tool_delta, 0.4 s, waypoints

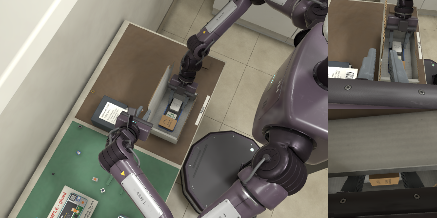R 120 1312 516, -22 84 -50, 92 0 -40, 51. L -16 1074 389, 32 59 74, 91 0 -41, 20. Base. Camera 1345, 5 94 35, 100 -5 0

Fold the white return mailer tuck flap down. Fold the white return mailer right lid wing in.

R469510417501500547500 L500500500500500500500 B500500500
